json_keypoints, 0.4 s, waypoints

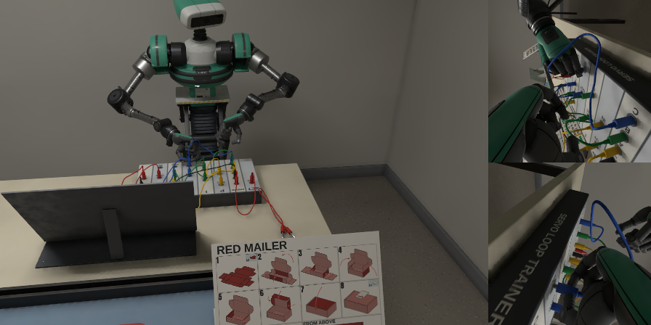R 612 -87 83, 88 1 -47, 0 100 2, 1, tips 17 34 106, 18 56 108, 6 45 63, -10 43 56, -22 42 51. L 614 75 152, 74 -14 -65, 18 98 0, 14, tips 17 -27 106, 17 -68 107, 7 -43 74, -10 -41 66, -21 -39 60. Base. Camera 2176 -72 924, -87 12 -48, 13 99 0
{"right": {"points": [506.3, -87.6, 138.8, 612.4, -97.3, 82.4, 612.4, -75.9, 82.8], "thumb": [16.5, 34.3, 106.0], "index": [18.5, 56.4, 108.2], "middle": [6.5, 45.0, 62.8], "ring": [-10.1, 43.2, 55.8], "little": [-22.0, 41.7, 51.0]}, "left": {"points": [524.4, 91.1, 230.9, 616.7, 91.4, 152.4, 610.8, 58.2, 152.5], "thumb": [17.0, -26.6, 106.1], "index": [17.4, -67.5, 107.5], "middle": [6.5, -43.3, 74.1], "ring": [-9.8, -40.6, 65.9], "little": [-21.0, -38.9, 59.9]}, "base": [0.0, 0.0, 0.000]}

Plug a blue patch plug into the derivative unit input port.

{"right": {"points": [506.2, -87.0, 120.6, 612.3, -96.6, 64.5, 612.4, -76.6, 64.7], "thumb": [20.1, 51.5, 96.1], "index": [22.0, 38.9, 96.7], "middle": [6.5, 45.0, 62.7], "ring": [-10.4, 42.6, 56.1], "little": [-21.3, 40.8, 51.8]}, "left": {"points": [525.7, 90.8, 229.9, 617.9, 91.3, 151.2, 611.9, 57.5, 151.4], "thumb": [17.0, -26.3, 106.0], "index": [17.4, -66.7, 107.5], "middle": [6.5, -43.2, 74.8], "ring": [-10.0, -40.6, 64.9], "little": [-21.4, -39.0, 59.2]}, "base": [-0.3, -0.1, 0.001]}
